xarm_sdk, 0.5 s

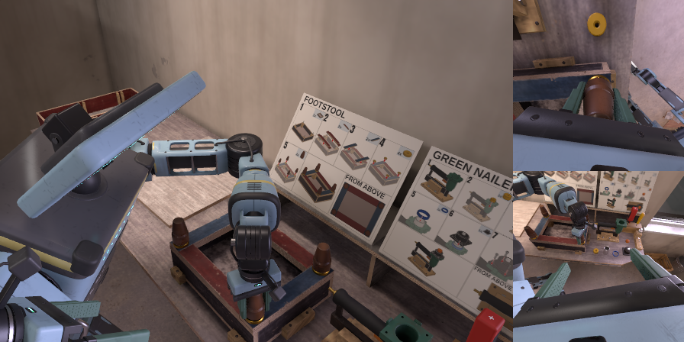R 293 -304 464, 59 59 -56, 80 -53 28, 110. L 447 4 127, 0 0 -100, -89 -46 0, 46. Base. Camera 514 -631 923, -8 84 -54, 100 9 -1
right.set_servo_cartesian([292.8, -303.6, 464.1, 153.2, -51.2, 78.0])
right.set_gripper_position(850)
left.set_servo_cartesian([446.6, 3.5, 127.4, -179.9, 0.1, -62.7])
left.set_gripper_position(358)
base.move(0.0, 0.0, 0.0)

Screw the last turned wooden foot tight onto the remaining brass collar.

right.set_servo_cartesian([292.8, -303.3, 464.2, 153.3, -51.2, 78.0])
left.set_servo_cartesian([446.5, 4.5, 127.2, -180.3, -0.1, -126.6])
left.set_gripper_position(287)
base.move(0.0, 0.1, 0.0)
